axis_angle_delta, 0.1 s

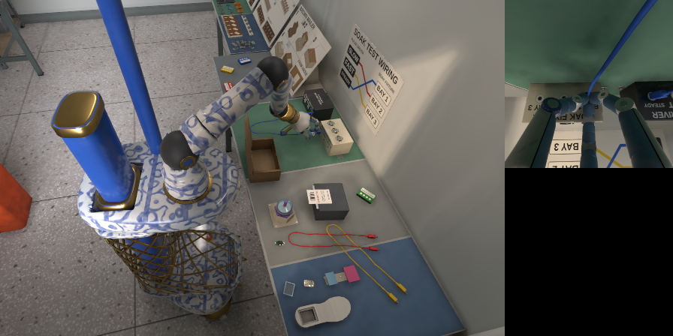R 571 359 846, 73 15 -67, 18 90 39, 0, tips 0 -9 146, 9 4 145, -5 3 145. Base. Camera 208 -568 1808, 6 60 -80, 100 -5 4

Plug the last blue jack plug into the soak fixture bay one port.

position: 0.8 0.1 -0.1; rotation: -0.16 -0.99 -0.03 0.4; gripper: 0.0; thumb: 0.0 0.4 -0.2; index: -0.5 -0.2 -0.2; middle: 0.4 -0.3 -0.3
base: 0.0 0.0 0.0
